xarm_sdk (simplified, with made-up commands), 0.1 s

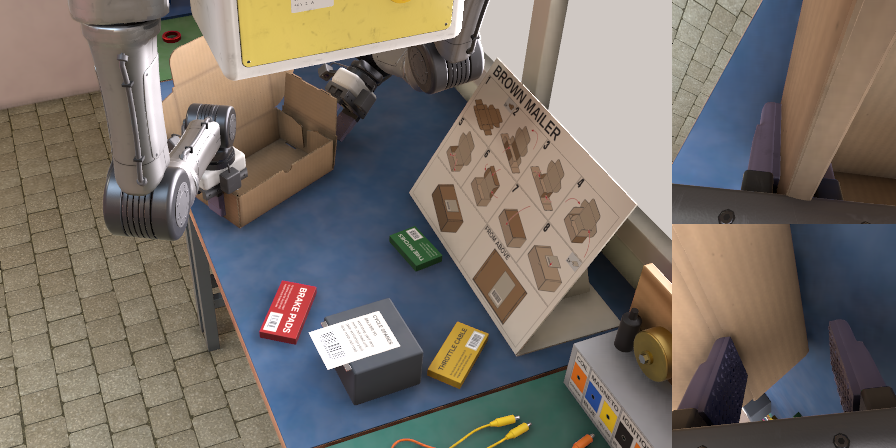R 406 -152 921, -33 73 -60, 24 -55 -80, 60. L 288 101 886, 0 -1 -100, 42 -91 1, 9. Base. Camera -942 333 1916, 71 -26 -66, -35 -94 0
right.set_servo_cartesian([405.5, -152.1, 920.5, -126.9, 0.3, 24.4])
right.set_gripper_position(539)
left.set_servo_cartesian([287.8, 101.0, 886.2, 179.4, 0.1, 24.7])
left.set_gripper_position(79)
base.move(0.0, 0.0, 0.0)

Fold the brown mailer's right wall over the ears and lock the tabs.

right.set_servo_cartesian([400.3, -139.4, 932.8, -134.6, 0.2, 24.4])
right.set_gripper_position(541)
left.set_servo_cartesian([288.0, 102.3, 885.2, 180.0, 0.0, 24.6])
left.set_gripper_position(0)
